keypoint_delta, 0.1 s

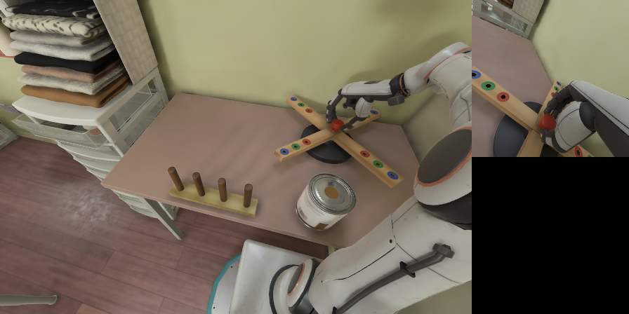R 387 438 518, -3 100 4, -51 -5 86, 32, tips 20 40 176, 33 93 178, 9 94 177, -14 61 79, -31 59 72. Camera 558, 0 78 63, 100 0 0

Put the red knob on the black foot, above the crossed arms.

R499504500495498513511500486t502526493i498486496m499490496r500500500l501500501
